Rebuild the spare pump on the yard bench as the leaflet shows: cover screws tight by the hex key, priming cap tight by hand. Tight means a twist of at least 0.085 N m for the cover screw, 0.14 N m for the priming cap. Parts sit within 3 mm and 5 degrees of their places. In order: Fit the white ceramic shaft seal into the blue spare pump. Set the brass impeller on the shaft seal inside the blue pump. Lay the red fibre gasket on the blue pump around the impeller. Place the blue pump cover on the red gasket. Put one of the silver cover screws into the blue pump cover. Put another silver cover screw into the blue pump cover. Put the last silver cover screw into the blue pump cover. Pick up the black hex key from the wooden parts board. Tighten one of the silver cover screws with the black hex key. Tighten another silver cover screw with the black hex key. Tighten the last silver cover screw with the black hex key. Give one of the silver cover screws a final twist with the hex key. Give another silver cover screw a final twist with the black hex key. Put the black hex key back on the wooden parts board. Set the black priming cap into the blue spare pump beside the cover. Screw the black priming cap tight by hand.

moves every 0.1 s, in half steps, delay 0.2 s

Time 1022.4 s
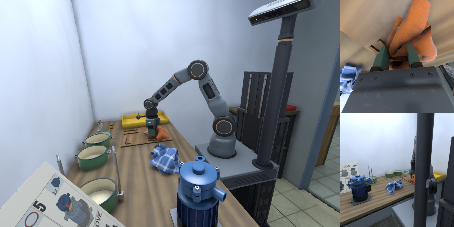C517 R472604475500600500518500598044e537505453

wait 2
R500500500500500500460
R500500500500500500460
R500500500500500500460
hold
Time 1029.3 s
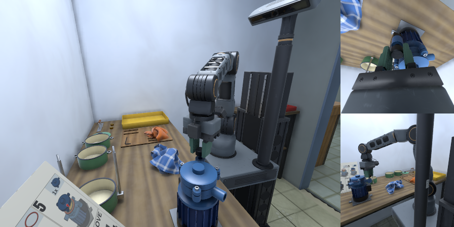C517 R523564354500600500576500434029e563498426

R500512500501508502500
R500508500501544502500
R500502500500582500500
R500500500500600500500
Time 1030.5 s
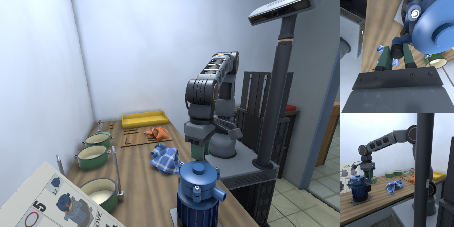C517 R523566354500600500427500432029e563499426

R500500500501606502500
R500500500501606502500
R500498500499604503500
R500498500499604503500
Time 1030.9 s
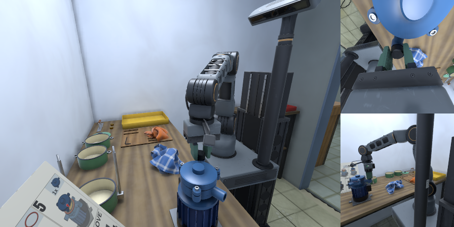C517 R523566354500600500400500503029e563499426

R500498500501606502500
R500498500501606502500
R500498500501606502500
R500498500501604502500
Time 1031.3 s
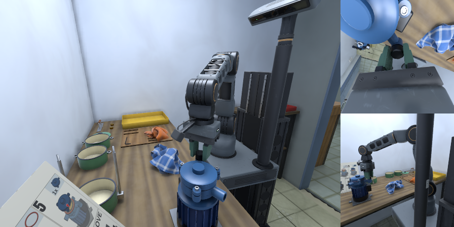C517 R523566354500600500432500573029e563499426

R500498500501604502500
R500498500501604502500
R500498500501606502500
R500498500501606502500
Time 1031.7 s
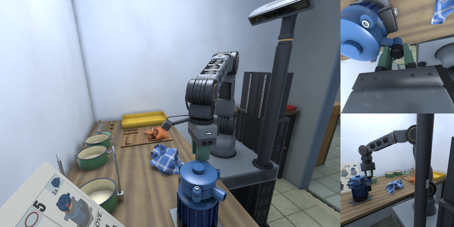C517 R523566354500600500502500600029e563499426

R500498500501604502500
R500498500501606502500
R500498500501606502500
R500498500501604502500
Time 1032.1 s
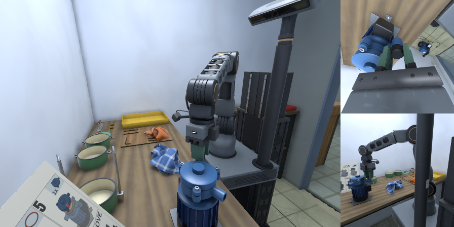C517 R523566354500600500572501569029e563499426

R500498500500604500500
R500498500500604500500
R500498500501598502500
R500498500500562500500
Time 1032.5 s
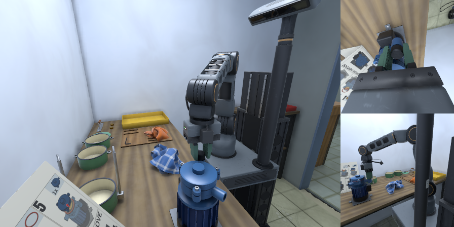C517 R523566354500600500600500498029e563499426

hold
hold
hold
R500498500500500500510
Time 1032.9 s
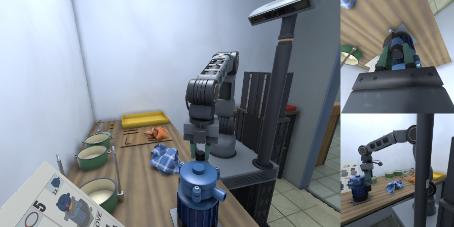C517 R523566354500600500596500471029e563499426

R500498500500500500508
hold
hold
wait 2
R500500500500476500500
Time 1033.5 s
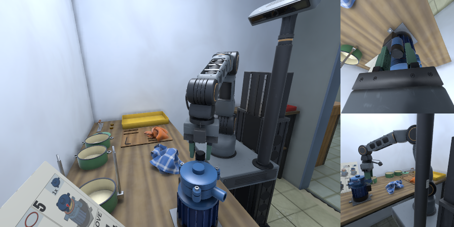C517 R523566354500600500596500471037e563499426

R500500500500432500500
R500500500500400500500
R500500500500390500500
R500500500500388500500
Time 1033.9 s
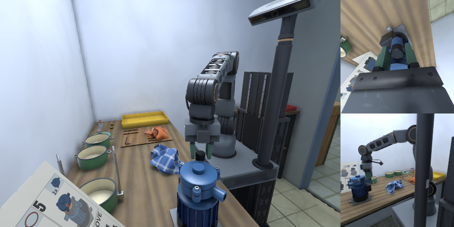C517 R523566354500600500599500514037e563499426

R501500502502388499500
R501500502502388499500
R500500500499388498500
R500500500499390498500
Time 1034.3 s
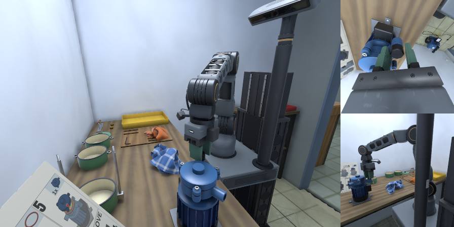C517 R523566354499600501556500583037e563499426

R498500501500390500500
R500500500500388500500
R500498500500388500500
R500498500500388500500
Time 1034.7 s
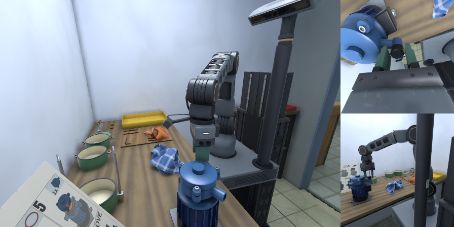C517 R523566354500600500477500597037e563499426

R500500500502388499500
R498500501502388499500
R498500501500388500500
R500500500499388498500
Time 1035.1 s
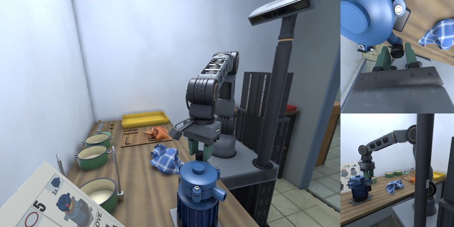C517 R523566354500600500413500548037e563499426

R500500500500390500500
R500500500500388500500
R501500502500388500500
R500500500500388500500
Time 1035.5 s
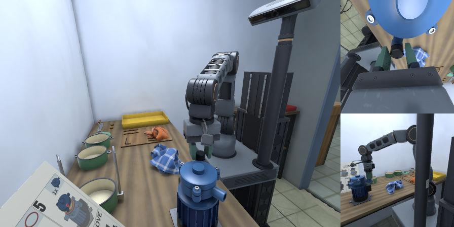C517 R523566354500600500405500468037e563499426

R500500500500388500500
R500500500500414500500
R500500500500458500500
hold
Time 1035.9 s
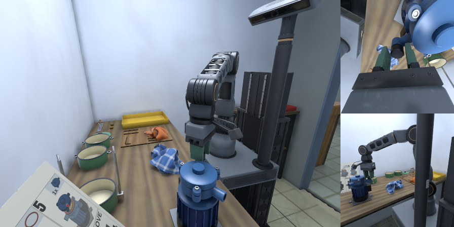C517 R523566354500600500454500411037e563499426

hold
R498500501500502500463
hold
R500500500
hold
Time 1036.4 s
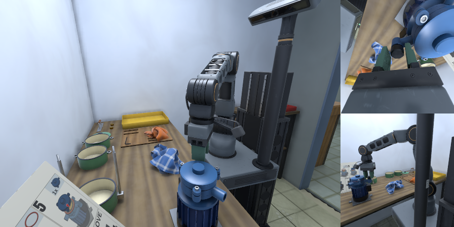C517 R523566354500600500458500409037e563499426

hold
hold
R500500500500524500500
R500500500500568500500
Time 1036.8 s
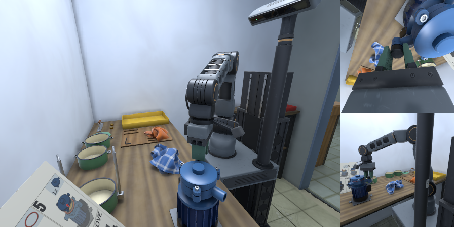C517 R523566354499600500458500409028e563499426

R500500500500600500500
R500500500500610500500
R500500500500612500500
R500500500500612500500
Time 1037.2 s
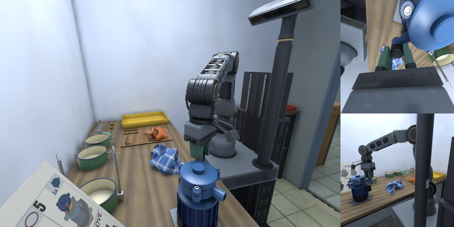C517 R523566354500600500417500444028e563499426

R500500500500612500500
R500500500500612500500
R500500500500612500500
R500500500500612500500
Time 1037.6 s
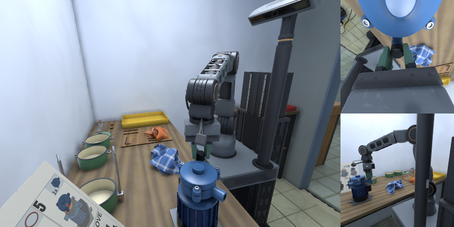C517 R523566354500600500403500523028e563499426

R500500500501612502500
R500500500501612502500
R500500500500612500500
R500500500500612500500
